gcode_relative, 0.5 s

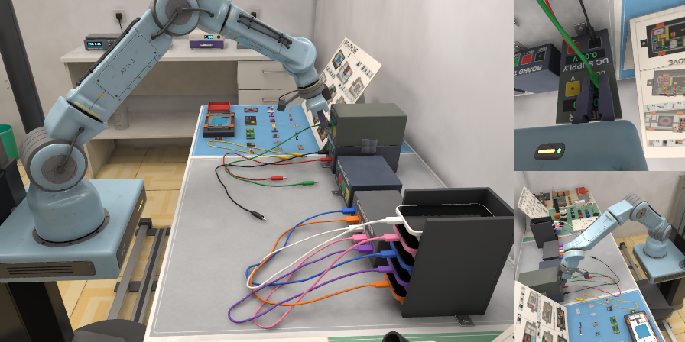R 689 245 126, 41 -1 -91, 1 100 0, 9. Base. Camera 461 -761 532, 4 87 -48, 100 -4 0

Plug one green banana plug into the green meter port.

G91 G1 X0.4 Y0.3 Z-0.1 A0.0 B0.0 C0.0 S0.0
